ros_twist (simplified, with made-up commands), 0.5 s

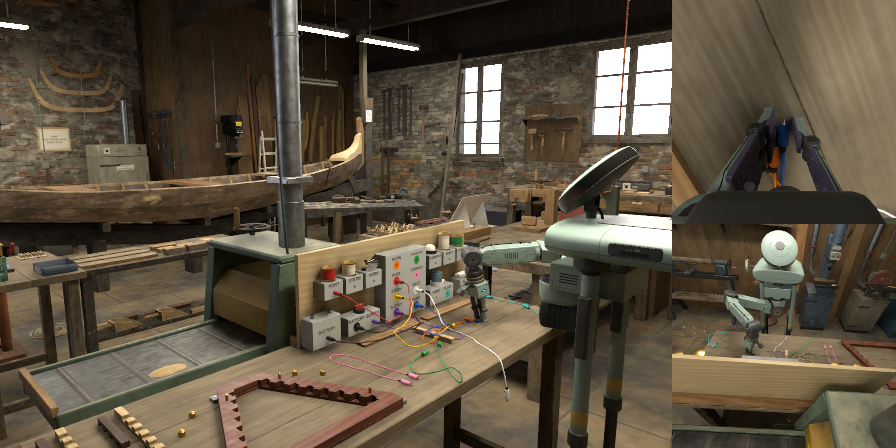R 587 -162 24, -10 -21 -97, -91 42 0, 22. Base. Camera -392 1554 698, 71 -68 -16, -70 -72 -2

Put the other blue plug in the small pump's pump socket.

twist: {linear: {x: 0.023, y: 0.051, z: 0.000}, angular: {x: 0.00, y: 0.00, z: 0.00}}
gripper: {position: 0.022}
cmd_vel: {linear: {x: 0.000, y: 0.000}, angular: {z: 0.000}}
